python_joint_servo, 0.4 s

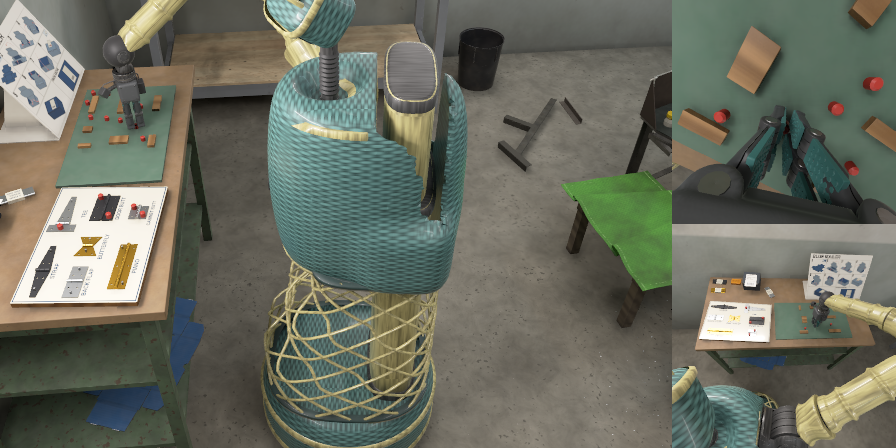R joints 143 47 19 112 -64 -56 10, 667 -384 36, 0 0 -100, 42 -91 0, 8. Torso joints 501. Base. Camera -41 1354 1208, 4 -74 -67, -100 -5 0
arm.servo_j([2.502, 0.824, 0.333, 1.959, -1.119, -0.985, 0.181])
arm.gripper.move(0.008)
torso.move(0.501)
base.move(0.000, 0.000, 0.000)

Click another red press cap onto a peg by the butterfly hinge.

arm.servo_j([2.541, 0.790, 0.372, 1.973, -1.069, -1.027, 0.207])
arm.gripper.move(0.005)
